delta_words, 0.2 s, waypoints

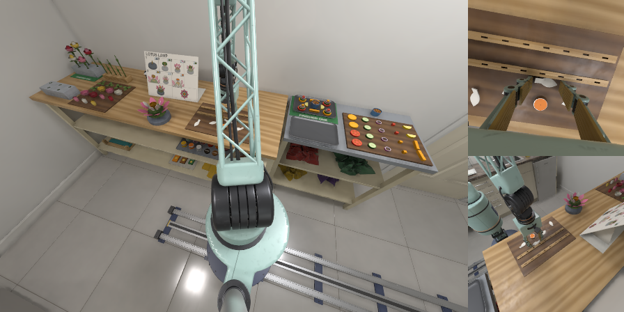R -39 713 810, 0 100 1, 96 0 -28, 76. Base. Camera 745, 0 81 58, 100 0 0

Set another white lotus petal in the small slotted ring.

R down 1 close 14 B500500500
